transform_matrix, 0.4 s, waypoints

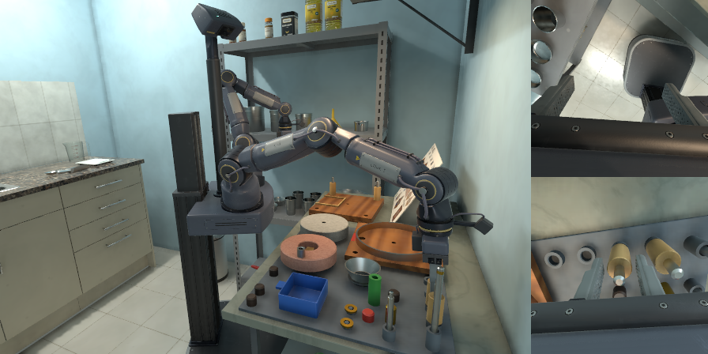R 532 -626 84, 8 -4 -100, -45 -89 0, 39. L 252 334 213, 0 0 -100, 7 -100 0, 110. Base. Camera 180 -1244 503, -2 97 -25, 100 1 -5
right matrix: 0.888 -0.454 0.079 0.532 -0.452 -0.891 -0.037 -0.626 0.087 -0.003 -0.996 0.084; gripper: 0.039
left matrix: 0.997 0.074 0.003 0.252 0.074 -0.997 -0.001 0.334 0.003 0.001 -1.000 0.213; gripper: 0.110
base: 0.000 0.000 0.000

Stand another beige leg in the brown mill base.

right matrix: 0.893 -0.443 0.078 0.533 -0.442 -0.896 -0.036 -0.626 0.086 -0.003 -0.996 0.060
left matrix: 0.997 0.074 0.002 0.252 0.074 -0.997 -0.002 0.334 0.002 0.002 -1.000 0.213
